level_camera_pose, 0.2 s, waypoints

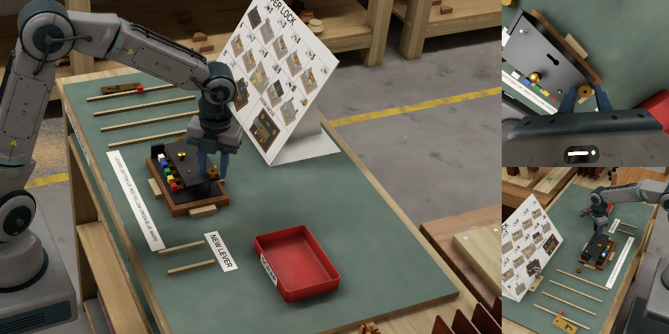R -17 1125 1435, -1 100 0, 96 1 -27, 35. Base. Camera 2104, 4 61 79, 100 -6 0
R496781609499600500596501473035 B500500500

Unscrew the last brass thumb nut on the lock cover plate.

R495781609500600501569501427035
